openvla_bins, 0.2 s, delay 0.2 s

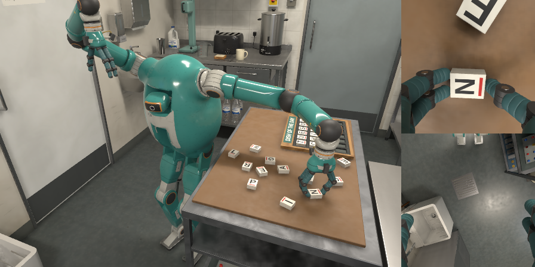R -386 -245 1105, 2 88 47, 78 27 -56, 126, tips 0 -75 146, 12 74 147, -12 74 147. L 396 199 984, 1 89 46, 100 -1 1, 39, tips 0 28 145, 12 -28 147, -12 -28 146. Base. Camera 679, -2 -88 -47

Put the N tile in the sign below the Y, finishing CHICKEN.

128 128 128 128 128 128 255 128 128 128 128 128 128 128 128 128 128 125 126 128 128 128 40 128 129 129 128 128 128 128 128 128 128 128 128
